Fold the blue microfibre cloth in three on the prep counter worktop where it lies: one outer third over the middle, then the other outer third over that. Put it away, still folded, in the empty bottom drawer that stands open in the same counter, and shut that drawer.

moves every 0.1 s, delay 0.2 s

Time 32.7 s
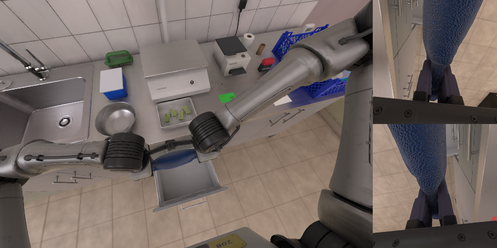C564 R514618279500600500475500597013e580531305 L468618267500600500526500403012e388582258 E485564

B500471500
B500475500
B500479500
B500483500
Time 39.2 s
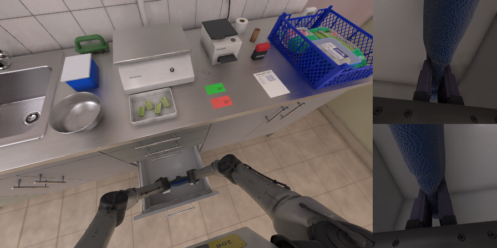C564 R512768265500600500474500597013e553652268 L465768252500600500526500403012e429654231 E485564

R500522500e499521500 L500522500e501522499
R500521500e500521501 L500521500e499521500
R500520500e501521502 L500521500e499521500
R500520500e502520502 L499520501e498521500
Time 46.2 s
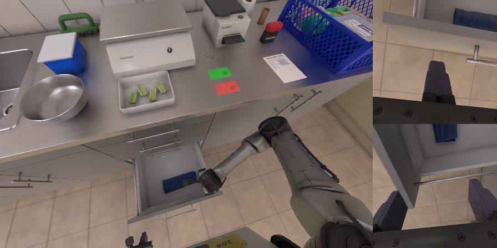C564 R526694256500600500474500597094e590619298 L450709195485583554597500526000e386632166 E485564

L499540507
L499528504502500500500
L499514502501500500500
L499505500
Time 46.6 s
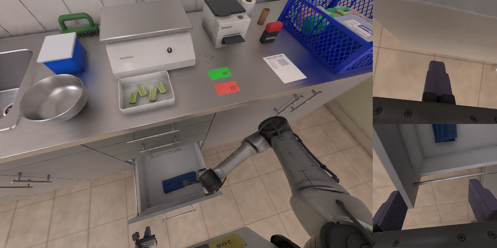C564 R526694256500600500474500597094e590619298 L449728198484579559597500526000e393640168 E485564

hold
hold
L498500506
L497500513
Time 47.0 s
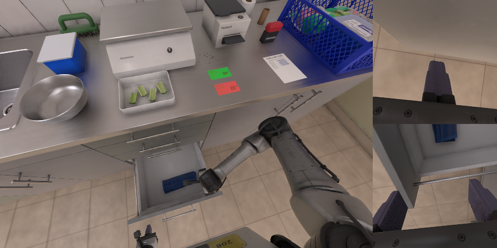C564 R526694256500600500474500597094e590619298 L448730198484579559597500526000e394640168 E485564

L496500518501500500500
L495500518
L495500516501500501500e497501510
L496500516501500501500
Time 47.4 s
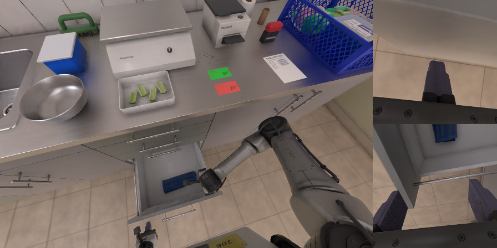C564 R526694256500600500474500597094e590619298 L447730203484578560597500526000e393640170 E485564

L496500519502500500500
L493500526503500500500
L489500540504500501500
L486500553505500502500e498502520
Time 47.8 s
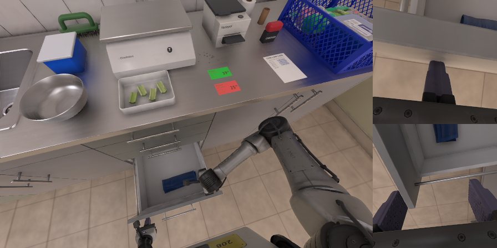C564 R526694255500600500474500597094e590619299 L445730210484577561597500526000e392640174 E485564

L484500561506500502500e498503525
L483500563507500502500e499503525
L484500562507500502500e500503525
L484500560506500502500e502503525
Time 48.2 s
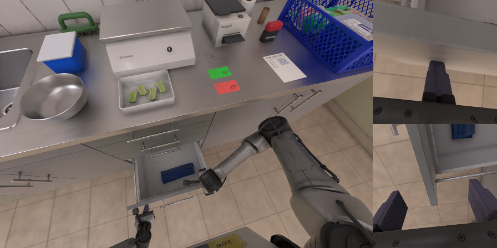C564 R526694256500600500474500597094e590619298 L440731229483573566597500525000e391641182 E485564

L485500559506500501500e503504525
L484500560507500501500e504504526
L484500561507499502500e506504527
L484499560506499502500e507504527
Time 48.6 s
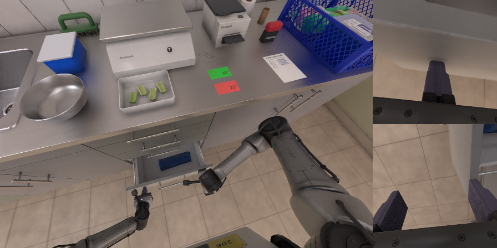C564 R526694256500600500474500597094e590619299 L433731255481566573597500525000e392643193 E485564

L485499555506500502500e508504525
L487499549505500501500e508503523
L490499538504500501500e507502518
L493499527e505502513
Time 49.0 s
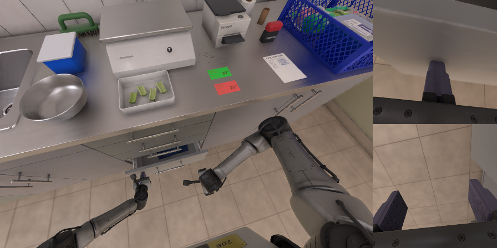C564 R526694256500600500474500597094e590619298 L428731274479560577597500526000e396644203 E485564

L497500514501500500500e503501507
L499500505501500500500
hold
hold
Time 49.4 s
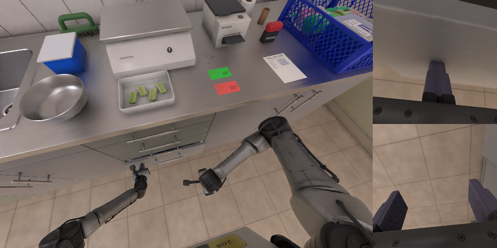C564 R526694256500600500474500597094e590619298 L426731284479558579597500526000e397645207 E485564

hold
L500500502
L499500505
L498500507
L498500509
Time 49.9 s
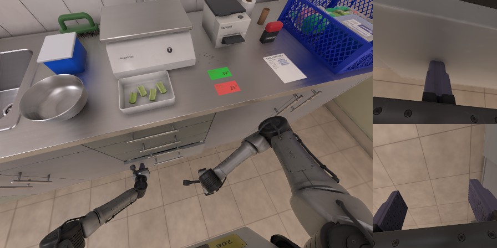C564 R526694256500600500474500597094e590619298 L426731284479557579597500526000e397645207 E485564

L497500511
L497500511
L497500510
L499500506
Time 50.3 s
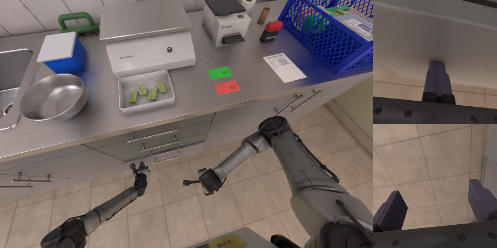C564 R526694256500600500474500597094e590619298 L425731287479557579597500526000e398645208 E485564

L499500504
L498500504
L498500505
L498500506
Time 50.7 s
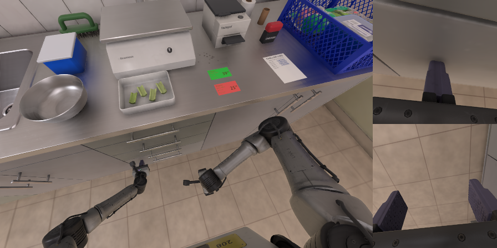C564 R526694256500600500474500597094e590619298 L424731289479557579597500526000e398645210 E485564

L497500509
L497500511
L496500514
L496499516
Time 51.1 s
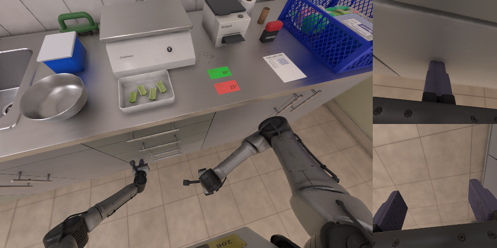C564 R526694255500600500474500597094e590619299 L424731290479557579597500526000e398645211 E485564

L495499518
L499499506
hold
hold
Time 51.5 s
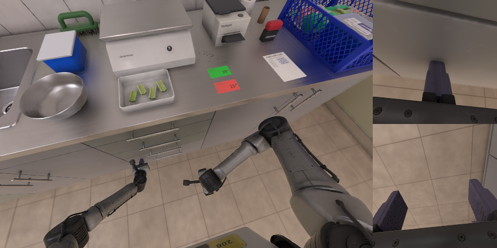C564 R526694255500600500474500597094e590619299 L424731290479557579597500526000e399645211 E485564

hold
hold
hold
L501499497500500500540
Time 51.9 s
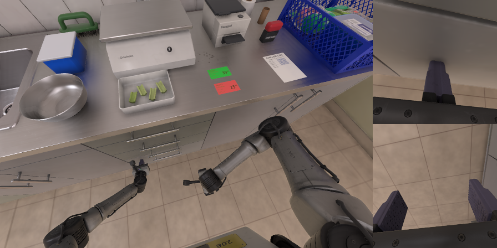C564 R526694256500600500474500597094e590619299 L424731290479557579597500526000e399645210 E485564

L504498487500500500540
L507497473500500500540
L509494462499500500540e489495480
L511489456494500499540e483489480
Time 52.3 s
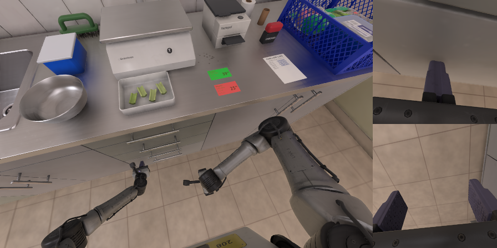C564 R526694256500600500474500597094e590619298 L426731284479557579597500526000e397645205 E485564

L511484459490500497540e479485482
L510481464489500497540e479484483
L508481468490500497540e482485486
L507485474492500498540
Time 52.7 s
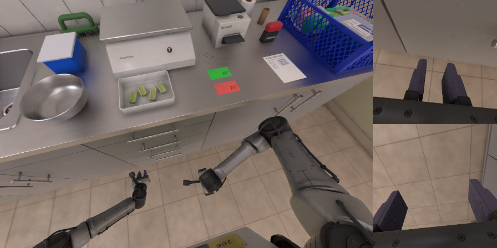C564 R526694256500600500474500597094e590619298 L430724267481567572597500526035e389640197 E485564

L506490481494500498540
L503495490497500499540
hold
L500500501
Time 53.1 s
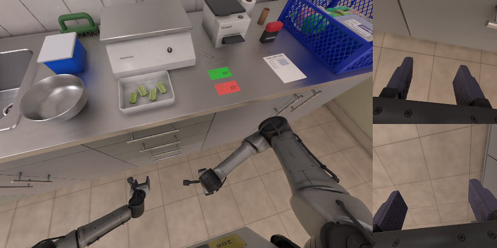C564 R526694256500600500474500597094e590619298 L432720258482573566597500526071e385636194 E485564

hold
hold
hold
hold
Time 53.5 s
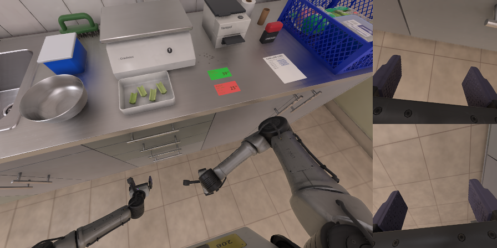C564 R526694256500600500474500597094e590619298 L432720259482573566597500526093e385636194 E485564

hold
hold
hold
hold
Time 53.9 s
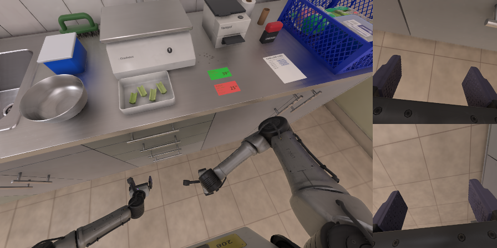C564 R526694256500600500474500597094e590619298 L432720259482573566597500526093e385636194 E485564

hold
hold
hold
hold
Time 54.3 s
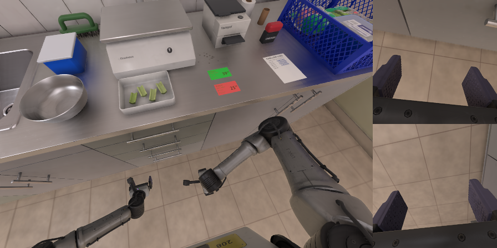C564 R526694256500600500474500597094e590619298 L432720259482573566597500526093e385636194 E485564

done
